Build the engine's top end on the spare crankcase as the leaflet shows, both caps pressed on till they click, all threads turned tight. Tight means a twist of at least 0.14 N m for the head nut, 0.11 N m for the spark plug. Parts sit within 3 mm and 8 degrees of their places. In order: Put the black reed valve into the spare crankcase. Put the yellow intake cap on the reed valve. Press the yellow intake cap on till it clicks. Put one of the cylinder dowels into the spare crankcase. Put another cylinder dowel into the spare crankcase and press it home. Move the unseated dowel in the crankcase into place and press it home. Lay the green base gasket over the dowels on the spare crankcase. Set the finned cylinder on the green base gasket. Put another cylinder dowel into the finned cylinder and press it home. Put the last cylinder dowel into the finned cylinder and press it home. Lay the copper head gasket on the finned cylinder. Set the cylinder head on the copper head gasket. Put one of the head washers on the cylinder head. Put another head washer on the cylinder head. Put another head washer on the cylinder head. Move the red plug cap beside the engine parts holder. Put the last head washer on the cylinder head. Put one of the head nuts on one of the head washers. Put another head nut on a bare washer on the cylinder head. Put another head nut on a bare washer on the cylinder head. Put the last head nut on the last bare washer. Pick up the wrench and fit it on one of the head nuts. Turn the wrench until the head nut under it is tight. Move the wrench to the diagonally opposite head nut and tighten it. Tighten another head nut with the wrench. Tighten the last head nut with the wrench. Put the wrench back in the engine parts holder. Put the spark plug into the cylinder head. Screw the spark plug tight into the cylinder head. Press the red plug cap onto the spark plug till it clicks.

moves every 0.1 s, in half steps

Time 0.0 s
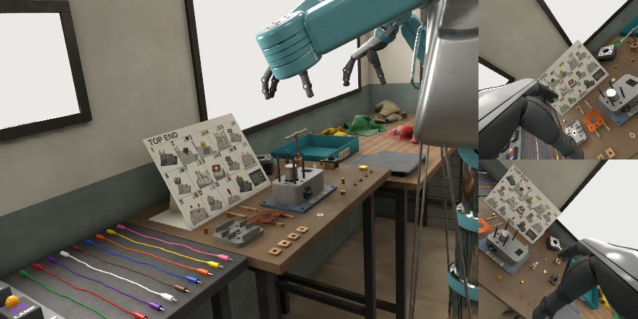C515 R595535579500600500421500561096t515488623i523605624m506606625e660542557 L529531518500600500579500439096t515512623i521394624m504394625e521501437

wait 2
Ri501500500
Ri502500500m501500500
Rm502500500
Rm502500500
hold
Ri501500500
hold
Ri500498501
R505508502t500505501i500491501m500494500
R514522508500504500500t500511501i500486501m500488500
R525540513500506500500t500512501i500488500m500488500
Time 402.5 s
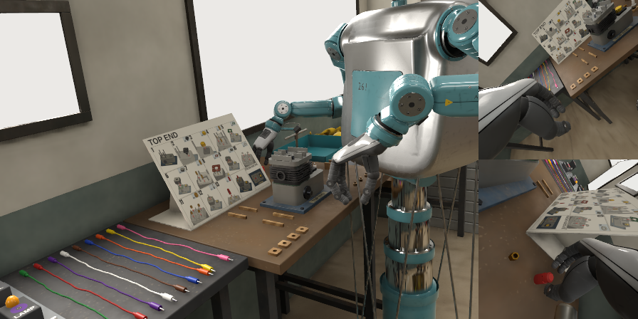C515 R510608635483597519426501433034t515522624i524571626m506571625e605560639 L549575442500600500583500445018t515470624i521437626m504437626e637526409

R496464505
R484482517499500497500
R470500528497498492500
R453514547495498487500
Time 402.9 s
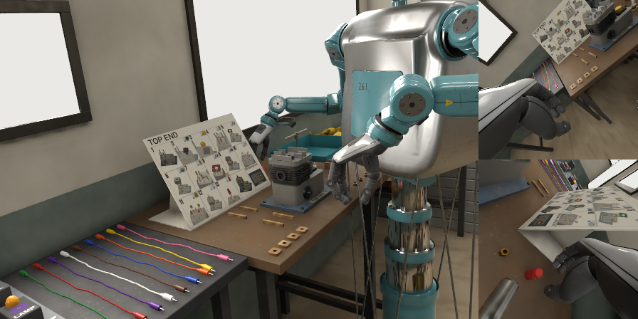C515 R506606639487598518426502433034t515522624i524571626m506571625e601558643 L549575442500600500583500445018t515470624i521437626m504437626e637526409

R439522558494498484500
R438524562494498484500
R442520557495498487500
R454514545496498489500
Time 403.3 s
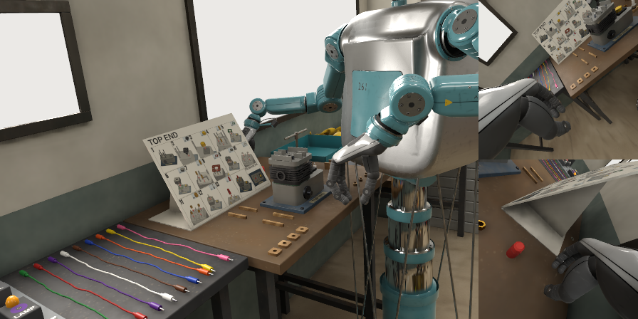C515 R494610651497599513428507431034t515522624i524571626m506571625e582555649 L549575442500600500583500445018t515470624i521437626m504437626e637526409

R468510532497500492500
R486506518500500496500
R495502507
hold
hold
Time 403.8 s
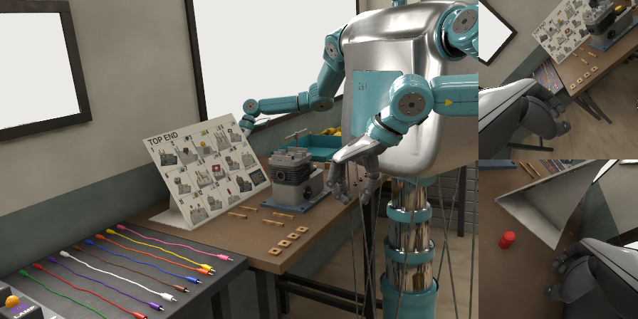C515 R491611655500599512428509431034t515522624i524571626m506571625e574553650 L549575442500600500583500445018t515470624i521437626m504437626e637526409

Rt505502500i500504500m500501501
Rt529516498i501523499m500514503
Rt548536485i502545492m500539502
Rt547554468i502561476m499559492
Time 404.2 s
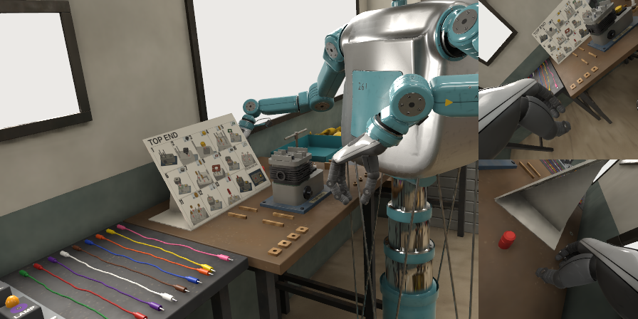C515 R491611654500599513428509431042t554544618i526605623m506598629e574553650 L549575442500600500583500445018t515470624i521437626m504437626e637526409

Rt520561457i501547474m498560479
Rt496549462i500523483
Rt486529478i500508493
Rt488511493i500505495m499510491
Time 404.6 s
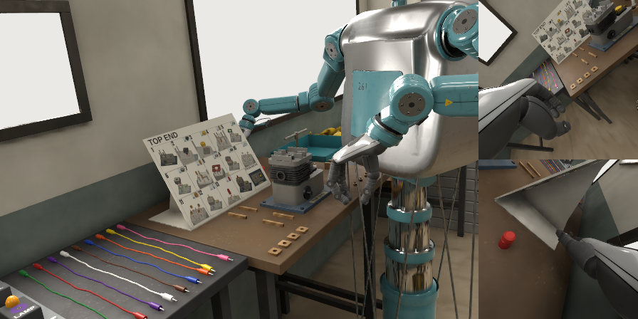C515 R491611654500599513428509431028t561601575i526641600m505647608e574553650 L549575442500600500583500445018t515470624i521437626m504437626e637526409

Rt492504500m500507493
R500498496497504497500t496502500i500503497
R500498489490512493500
R500496485483520488500i501502498
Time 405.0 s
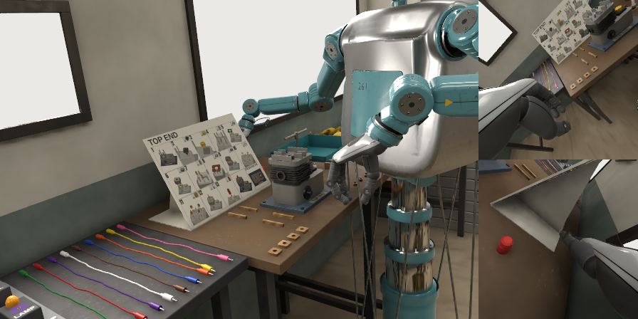C515 R492611653504600508425508435030t556604575i526644596m504653602e574553650 L549575442500600500583500445018t515470624i521437626m504437626e637526409

R504496482480526485500i500501499
R502494481479526484500
R503494479478526486500t501500500i500501499
R503496479480528487500
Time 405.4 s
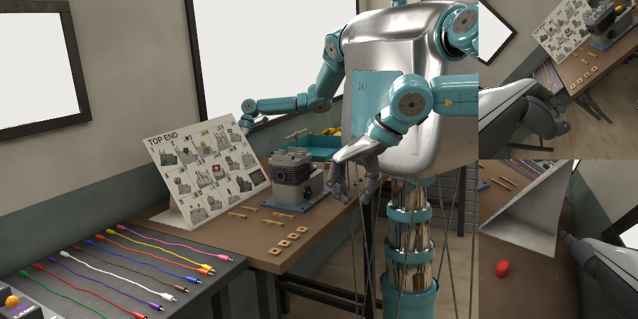C515 R492610648515598491414508449030t556604574i527645596m505653602e572554649 L549575442500600500583500445018t515470624i521437626m504437626e637526409

R504496480480528485500t501500500
R504494482479526484500t499500500
R502494481478526486500
R502496481480526487500t499500500
